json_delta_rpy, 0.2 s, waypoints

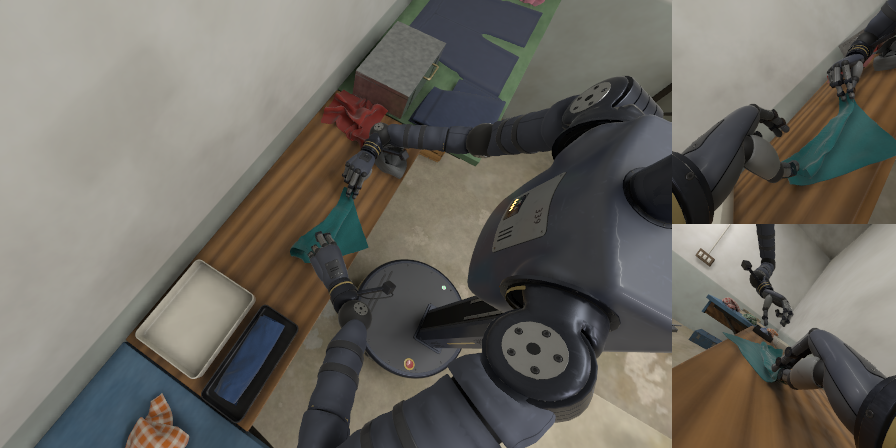R 448 -93 35, -2 74 -67, -3 67 74, 0, tips 13 42 125, 25 46 124, 6 51 127, -10 43 56, -22 42 51. L 413 127 99, 44 -32 -84, -68 49 -55, 48, tips 15 -15 124, 24 -78 125, 6 -79 125, -10 -40 66, -21 -39 59. Base. Camera 308 346 876, 14 -35 -92, -85 -51 7

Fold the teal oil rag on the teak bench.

{"right": {"thumb": {"thumb_x": 3.7, "thumb_y": 23.7, "thumb_z": -9.9}, "index": {"index_x": -4.5, "index_y": -8.6, "index_z": -4.2}, "middle": {"middle_x": -0.7, "middle_y": -13.6, "middle_z": -7.6}, "ring": {"ring_x": -0.4, "ring_y": -0.4, "ring_z": 0.0}, "little": {"little_x": 0.5, "little_y": -0.3, "little_z": 0.2}}, "left": {"position": {"x": -20.3, "y": -3.7, "z": 2.1}, "rotation": {"roll": -4.4, "pitch": -5.6, "yaw": 1.2}, "grip": 0.55, "thumb": {"thumb_x": -0.1, "thumb_y": 2.4, "thumb_z": 0.0}, "index": {"index_x": 0.0, "index_y": -2.0, "index_z": 0.0}, "middle": {"middle_x": 0.0, "middle_y": -1.9, "middle_z": 0.0}, "ring": {"ring_x": -0.1, "ring_y": 0.6, "ring_z": -0.3}, "little": {"little_x": 0.3, "little_y": 0.0, "little_z": 0.0}}}
